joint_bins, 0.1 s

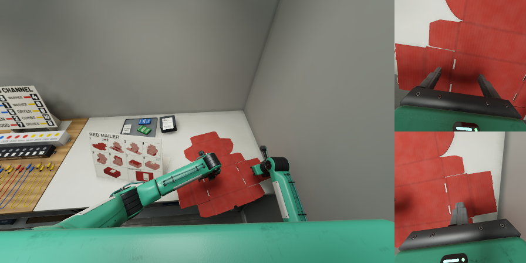R joints -7 15 4 107 21 -80 -16, 486 -339 91, 34 10 -93, 28 -96 0, 0. L joints 30 3 -68 81 23 -89 81, 465 -72 55, 10 3 -99, 28 -96 0, 91. Torso joints 914. Base. Head -2 49. Camera 132 -4 851, 65 -2 -76, -3 -100 0

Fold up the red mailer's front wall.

117 128 130 139 128 128 129 0 128 120 129 116 131 131 126 234 128 128 128 128 128 128
